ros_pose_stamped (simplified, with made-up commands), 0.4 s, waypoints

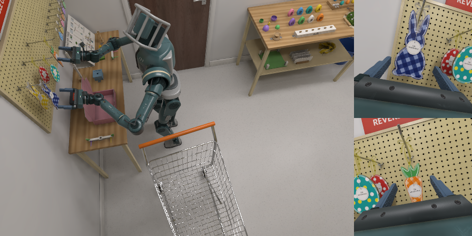R 625 -54 1343, 94 -1 35, -1 -100 1, 86. L 617 271 1304, 94 -1 34, 0 -100 0, 110. Base. Camera 39 1155 2412, -5 -49 -87, -98 18 -4
right_pose: {position: {x: 0.6253, y: -0.0542, z: 1.3432}, orientation: {x: 0.570, y: 0.001, z: 0.821, w: 0.007}}
right_gripper: {position: 0.0859}
left_pose: {position: {x: 0.6168, y: 0.2707, z: 1.3038}, orientation: {x: 0.576, y: -0.002, z: 0.817, w: 0.001}}
left_gripper: {position: 0.1100}
base: {forward: 0.0000, left: 0.0000, turn_left: 0.000}

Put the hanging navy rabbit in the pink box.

right_pose: {position: {x: 0.6548, y: -0.0538, z: 1.3430}, orientation: {x: 0.573, y: 0.003, z: 0.820, w: 0.004}}
right_gripper: {position: 0.0758}
left_pose: {position: {x: 0.6426, y: 0.2710, z: 1.3026}, orientation: {x: 0.577, y: -0.005, z: 0.817, w: -0.001}}
base: {forward: 0.0001, left: 0.0000, turn_left: 0.000}
